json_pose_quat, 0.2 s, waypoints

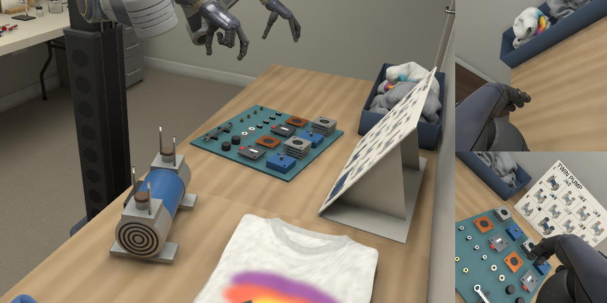R 366 -57 1047, 1 0 -100, 99 13 1, 74, tips 15 2 124, 24 91 125, 6 91 125, -10 40 66, -22 39 60. L 373 448 975, 0 0 -100, -97 -26 0, 96, tips 15 12 123, 21 -106 124, 4 -106 125, -13 -107 122, -28 -104 102. Base. Camera 847 -1200 1425, -32 81 -49, 92 40 5
{"right": {"position": [0.366, -0.057, 1.047], "rotation": [0.004, 0.658, 0.753, 0.000], "gripper": 0.074, "thumb": [0.015, 0.002, 0.124], "index": [0.024, 0.091, 0.125], "middle": [0.006, 0.091, 0.125], "ring": [-0.010, 0.040, 0.066], "little": [-0.022, 0.039, 0.060]}, "left": {"position": [0.373, 0.448, 0.975], "rotation": [0.000, -0.793, 0.609, -0.001], "gripper": 0.096, "thumb": [0.015, 0.012, 0.123], "index": [0.021, -0.106, 0.124], "middle": [0.004, -0.106, 0.125], "ring": [-0.013, -0.107, 0.122], "little": [-0.028, -0.104, 0.102]}, "base": [0.000, 0.000, 0.000]}

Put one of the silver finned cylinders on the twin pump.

{"right": {"position": [0.395, -0.063, 1.039], "rotation": [0.004, 0.675, 0.738, -0.001], "index": [0.023, 0.091, 0.125], "little": [-0.021, 0.039, 0.060]}, "left": {"position": [0.373, 0.448, 0.974]}}
